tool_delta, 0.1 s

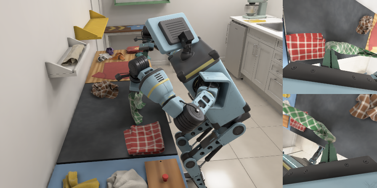R -1 535 1509, -17 88 -44, -58 27 77, 2. L -65 536 1027, -19 89 42, 8 -41 91, 2. Base. Camera 1600, -2 46 89, 100 4 0

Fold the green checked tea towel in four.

R510519517498498498498 L519494519503499498498 B500500500
